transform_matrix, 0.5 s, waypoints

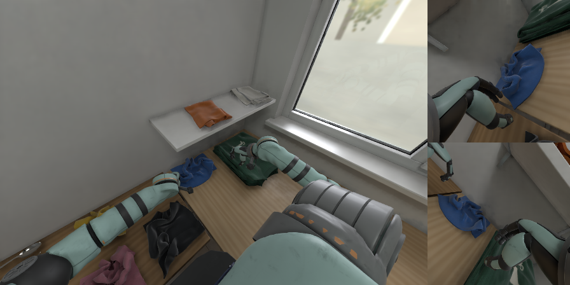R 344 -441 1018, 14 0 -99, 99 -2 14, 37, tips 12 15 105, 18 64 106, 4 64 106. L 450 -171 948, 6 -4 -100, -86 50 -7, 36, tips 13 -15 104, 17 -64 105, 3 -63 105. Base. Head -40 40. Camera 63 -58 1532, 58 -49 -65, -64 -77 1
right matrix: 0.015 0.990 0.142 0.344 1.000 -0.016 0.003 -0.441 0.005 0.141 -0.990 1.018; gripper: 0.037; thumb: 0.012 0.015 0.105; index: 0.018 0.064 0.106; middle: 0.004 0.064 0.106
left matrix: -0.500 -0.864 0.064 0.450 -0.866 0.499 -0.035 -0.171 -0.001 -0.073 -0.997 0.948; gripper: 0.036; thumb: 0.013 -0.015 0.104; index: 0.017 -0.064 0.105; middle: 0.003 -0.063 0.105
base: 0.000 0.000 0.000
head: -0.699 0.700

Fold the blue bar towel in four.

right matrix: 0.001 0.990 0.143 0.384 1.000 -0.002 0.004 -0.423 0.004 0.143 -0.990 0.953
left matrix: -0.516 -0.855 0.060 0.468 -0.857 0.515 -0.032 -0.195 -0.003 -0.068 -0.998 0.913; middle: 0.003 -0.064 0.105
head: -0.697 0.700
